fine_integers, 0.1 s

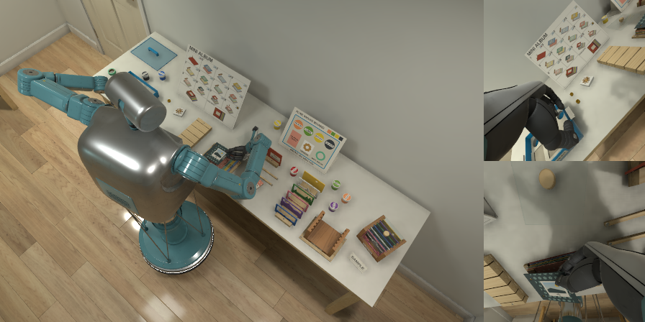R 372 -178 855, -33 92 -21, -7 -25 -97, 0, tips 15 42 124, 21 53 126, 4 54 125. L 323 361 973, 0 0 -100, -96 29 0, 16, tips 17 -25 106, 17 -69 108, 7 -44 74. Base. Camera -408 -696 2438, 43 24 -87, 50 -86 1
37248,-17825,85475,-17897,-1782,3575,0,1521,4192,12419,2149,5274,12550,421,5446,12505,32342,36078,97261,18671,-25249,-65,1593,1732,-2518,10609,1705,-6851,10764,663,-4371,7404,0,0,0

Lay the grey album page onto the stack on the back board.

37243,-17753,85374,-18570,-1621,3744,0,1804,6246,11579,2027,3893,11939,452,4795,12209,32336,36084,97261,18672,-25248,-64,1584,1728,-2526,10606,1692,-6842,10767,664,-4386,7360,-2,7,0
